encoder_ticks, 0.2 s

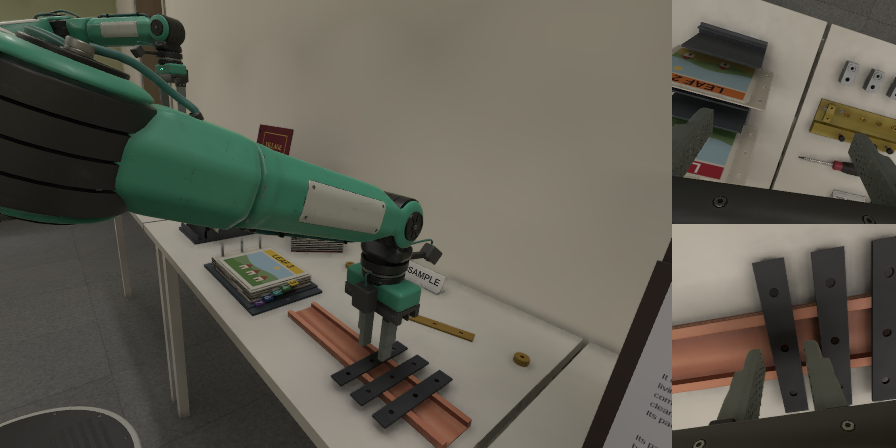R joints 31 77 -48 81 -99 72 6, 490 -655 45, 0 0 -100, -11 -99 0, 32. L joints 111 44 -99 108 106 -92 62, 543 197 363, 0 0 -100, 0 100 0, 110. Torso joints 691. Base. Camera 97 -930 395, 69 66 -31, 71 -71 6
2403,2926,1501,2967,927,2870,2121,32,3315,2554,925,3272,3257,1006,2756,110,691,0,0,2048

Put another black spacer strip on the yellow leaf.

2397,2914,1497,2955,921,2858,2118,32,3315,2554,925,3272,3257,1006,2756,110,691,0,0,2048
